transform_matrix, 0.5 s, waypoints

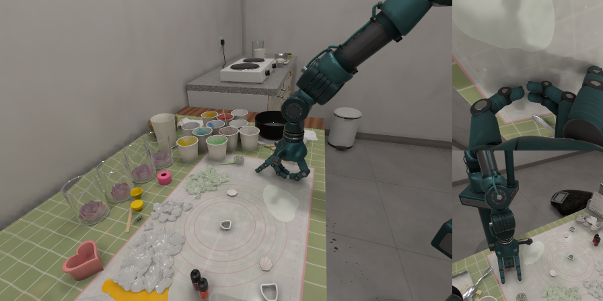R 495 358 2, 1 0 -100, 89 45 1, 3, tips 0 -15 129, 35 97 134, 12 6 130, -12 7 131, -35 97 134. Camera 37 768 468, 79 -33 -52, -41 -91 -5
matrix: -0.454 0.891 0.014 0.495 0.891 0.454 0.004 0.358 -0.003 0.014 -1.000 0.002; gripper: 0.003; thumb: 0.000 -0.015 0.129; index: 0.035 0.097 0.134; middle: 0.012 0.006 0.130; ring: -0.012 0.007 0.131; little: -0.035 0.097 0.134

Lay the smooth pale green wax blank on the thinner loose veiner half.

matrix: -0.454 0.891 0.012 0.483 0.891 0.454 0.003 0.369 -0.003 0.013 -1.000 0.027; gripper: 0.000; thumb: 0.000 -0.011 0.127; index: 0.035 0.094 0.137; middle: 0.012 0.005 0.129; ring: -0.012 0.004 0.129; little: -0.035 0.089 0.139
